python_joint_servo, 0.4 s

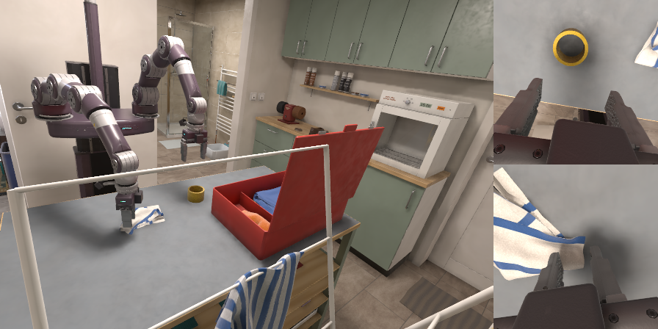R joints -15 75 7 49 1 50 -47, 581 -40 893, -2 1 -100, 88 -48 -3, 36. L joints 11 29 17 97 0 37 -10, 458 262 1045, -1 0 -100, 1 -100 0, 80. Torso joints 819. Base. Camera 1373 -227 1462, -70 61 -38, 61 78 13
right.servo_j([-0.270, 1.317, 0.116, 0.852, 0.026, 0.873, -0.818])
right.gripper.move(0.036)
left.servo_j([0.183, 0.500, 0.303, 1.701, 0.005, 0.645, -0.183])
left.gripper.move(0.080)
torso.move(0.819)
base.move(0.000, 0.000, 0.000)

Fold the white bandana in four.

right.servo_j([-0.267, 1.324, 0.122, 0.851, 0.025, 0.854, -0.857])
